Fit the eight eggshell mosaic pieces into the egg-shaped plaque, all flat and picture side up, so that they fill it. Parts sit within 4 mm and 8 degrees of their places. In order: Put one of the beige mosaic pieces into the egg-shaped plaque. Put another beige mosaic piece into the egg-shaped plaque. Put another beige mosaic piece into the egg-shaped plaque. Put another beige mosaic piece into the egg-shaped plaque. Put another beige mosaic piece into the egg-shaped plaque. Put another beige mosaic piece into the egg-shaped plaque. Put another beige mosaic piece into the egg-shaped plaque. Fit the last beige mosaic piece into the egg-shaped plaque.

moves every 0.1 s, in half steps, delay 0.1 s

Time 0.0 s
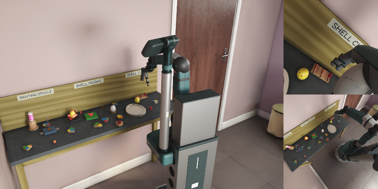C524 R507672690499600500460500592096t515488623i521606624m504606625e558605586

hold
R500498500
R500490500e500490500
R500480500e500480500
R500470500e500470500
R500464500e500464500
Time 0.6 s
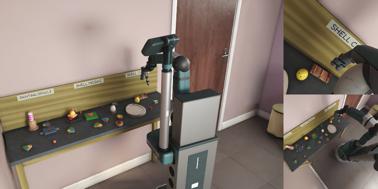C524 R507670690499600500460500592096t515488623i521606624m504606625e558602586

R500456500e500460500
R500450500e501458499
R500452500e501458499
R500458500e500458500
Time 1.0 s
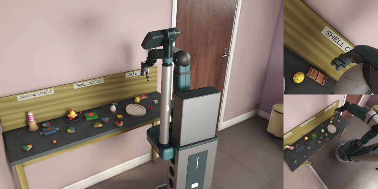C524 R507660690499600500460500592096t515488623i521606624m504606625e558594586

R500456500e500458500
R500460500e500458500
R500460500e500458500
R500458500e500458500
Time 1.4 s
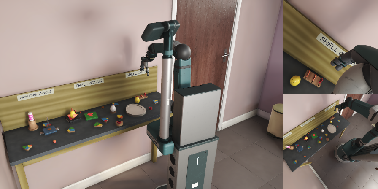C524 R507651690499600500460500592096t515488623i521606624m504606625e558585586

R500458500e500458500
R500458500e500458500
R500458500e500458500
R500458500e500458500
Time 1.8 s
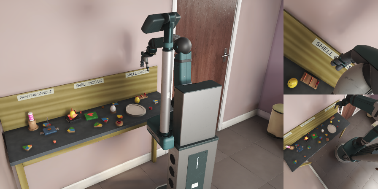C524 R507642690499600500460500592096t515488623i521606624m504606625e558576586

R500458500e500458500
R501458501e500458500
R501458501e500458500
R500458500e500458500
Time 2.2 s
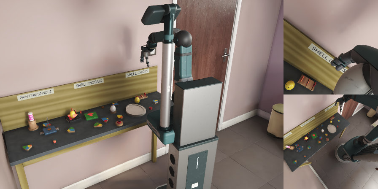C524 R507633690499600500460500592096t515488623i521606624m504606625e558567586

R500460500e500458500
R500460500e500458500
R500460500e500458500
R500458500e500458500
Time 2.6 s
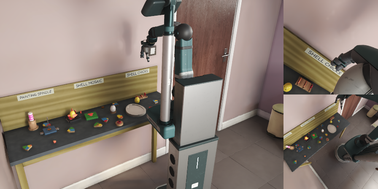C524 R507624690499600500460500592096t515488623i521606624m504606625e558557586

R501458499e500458500
R500460500e500458500
R500466500e499458501
R500476500e499464501
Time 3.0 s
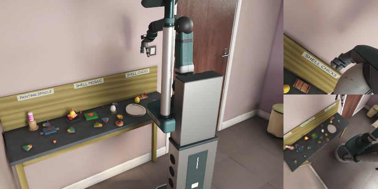C524 R507615690499600500460500592096t515488623i521606624m504606625e558548586

R500486500e500478500
R500494500
hold
hold
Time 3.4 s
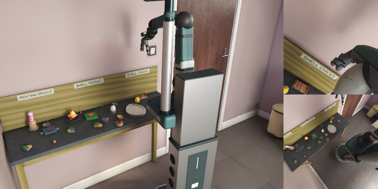C524 R507611690499600500460500592096t515488623i521606624m504606625e558543586

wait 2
Rm500498500
Ri498500500m500481499
Ri496500500m500456485
Ri495500500m501446462
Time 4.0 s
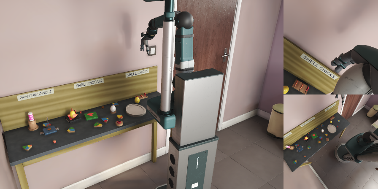C524 R507611690499600500460500592096t515488623i520606624m504593625e558543586

Rm502460457
Ri498500500m502483470
Rm501496488
Rm500499494
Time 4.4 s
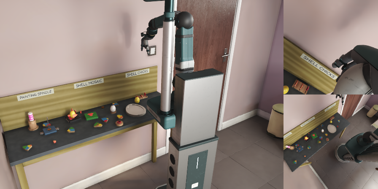C524 R507611690499600500460500592072t515488623i516605624m506544580e558543586

Rt500501500i500499500m500500495
R497512494497504503500t500512501i500489501
R490532487491508505500t500513501i500487501
R483552480487514510500t500514501i500485501
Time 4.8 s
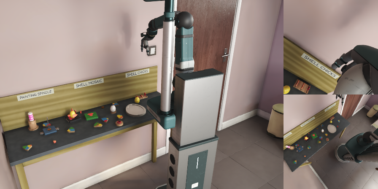C524 R506613689498600498462501592061t515495624i516598625m506544574e558543586

R481570474484520512500t500513500i500488500
R478578471483524514500t500506500i500494500
R479578470483526514500t500515499i500485499m500500497
R479574470484526515500t500505500i500494500m500500499
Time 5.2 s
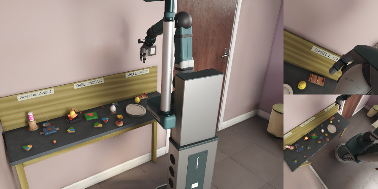C524 R502628683488598487476510597041t515508624i516584625m506544574e557544589

R481574468485528517500t501515499i501487499m500500498
R482572470487528515500t500496500i500506500m500500502
R482570470488528517500
R484570471488528517500
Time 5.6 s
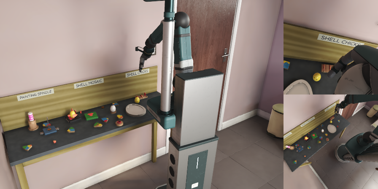C524 R498644676473594480495519598029t516516624i516577625m506544573e554544592

R485568470490528515500
R485570470491528517500
R485570470491528517500
R484572469491528517500
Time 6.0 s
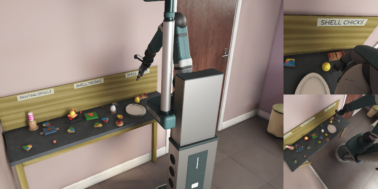C524 R494659670457588480513527595037t515511624i516582625m506544574e551545597

R485576467491528520500
R485576467494526520500
R487574466494524520500
R488564470494520517500
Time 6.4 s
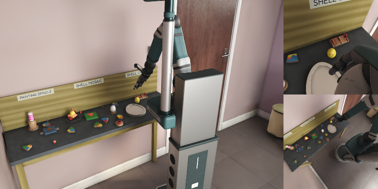C524 R490675663442580485527536589037t515511624i516582625m506544574e544549605

R491546479495514513500
R496528487498508507500
R497510494
hold
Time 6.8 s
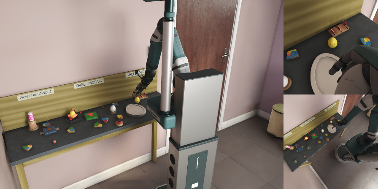C524 R488684659435575489532541586037t515511624i516582625m506544574e536553612

hold
R499500499500498500500
R485500493500492497500t500496500i500504500
R469500485500482494500
R451498478502474490500
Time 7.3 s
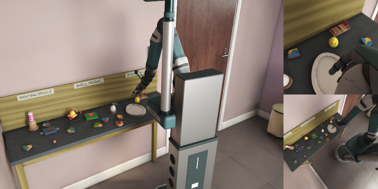C524 R487684658435575487530540586039t515510624i516583625m506544574e536553612

R440498472500468489500t500499500
R436498467503464489500
R434498466503464489500
R434498466503464489500
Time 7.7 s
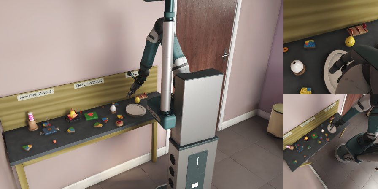C524 R476684652446580475513537592043t515507624i516586625m506544574e532554610

R436498467503464489500
R437498466504464490500
R439500465506464492500
R437502466506464492500
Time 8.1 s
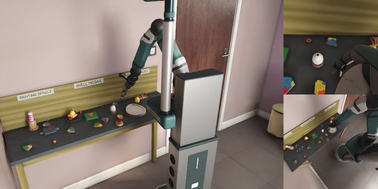C524 R463684645462585465490534594043t515507624i516586625m506544574e526555608

R438506468506464492500
R440518466506464492500
R441528468506466492500
R441544468507466493500
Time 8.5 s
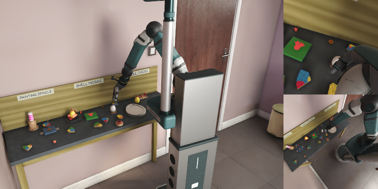C524 R451686637478589461468531589043t515507624i516586625m506544574e518559606

R443560469509466495500
R451572472507470496500
R458578476507474496500
R462580478506476497500
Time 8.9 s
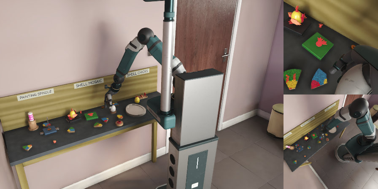C524 R440698631492592463448528580043t515507624i516586625m506544574e506569607

R465578478506478497500
R473562484504482499500
R480544488503488500500
R489522494501494501500
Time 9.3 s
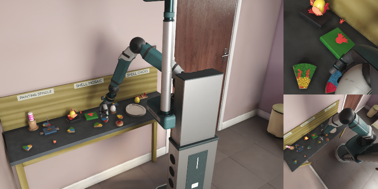C524 R433715627501594466436527572043t515507624i516586625m506544574e495582608

R497506497501498501500
hold
R501500501
R500500500
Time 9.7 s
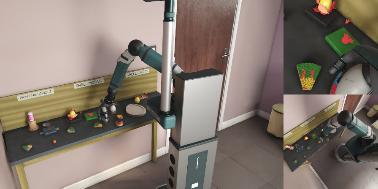C524 R431717626502594467434526570043t515507624i516586625m506544574e493585608

R496504493500498500500
R495508486500496500500
R496512487500496500500
R497514494
